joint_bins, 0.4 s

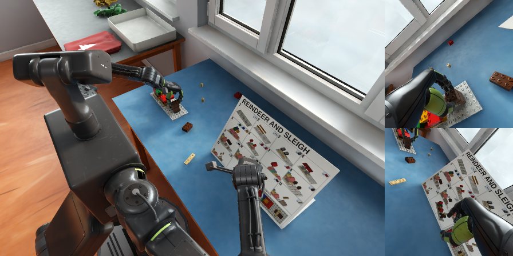R joints 82 82 -82 134 76 -55 21, 380 -243 146, 1 -1 -100, 82 57 0, 22, tips 15 21 124, 15 72 125, 6 43 74, -10 40 66, -21 39 60. L joints 51 75 -64 123 47 -61 55, 442 304 70, 0 -2 -100, -100 1 -1, 26, tips 15 -25 124, 23 -65 125, 6 -66 125, -10 -43 56, -22 -42 51. Torso joints 328. Base. Camera 32 -482 875, 36 55 -75, 82 -57 -2

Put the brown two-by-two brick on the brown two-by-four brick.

128 128 128 128 128 128 128 58 128 128 128 128 128 128 128 128 128 128 128 128 128 128 128 124 126 126 125 123 130 129 30 128 127 128 128 128 128 128 127 129 128 128 128 128 128 128 128 128 128 128
